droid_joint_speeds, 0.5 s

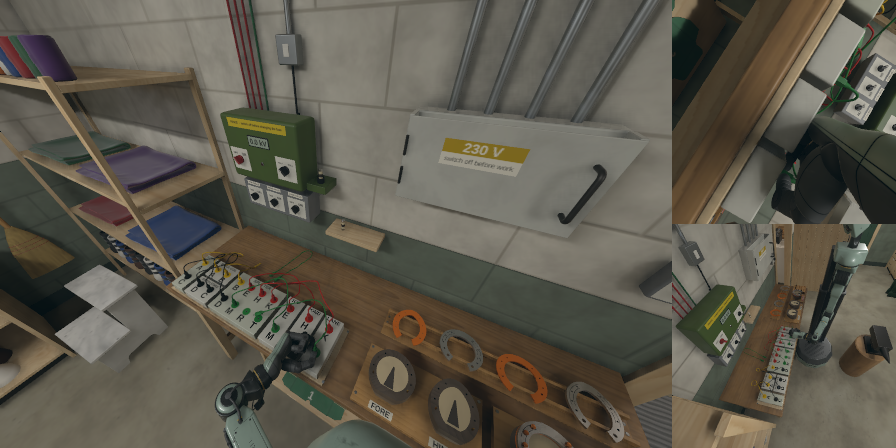R joints 18 -7 97 -86 -90 5, 275 -333 72, -81 -57 -11, 57 -82 3, 0, tips 22 42 129, 25 67 131, 8 54 76, -14 51 67. Torso joints 646. Base. Head -62 38. Camera 70 -76 839, 37 -70 -62, -88 -47 0

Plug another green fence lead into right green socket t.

[0.00, 0.00, 0.01, 0.00, 0.00, -0.01, 1.00, -0.008, -0.049, 0.026, -0.013, 0.049, 0.042, 0.000, 0.000, 0.000, 0.000, 0.000, 0.000, 0.000, 0.000, 0.000, 0.000, 0.00, 0.00]
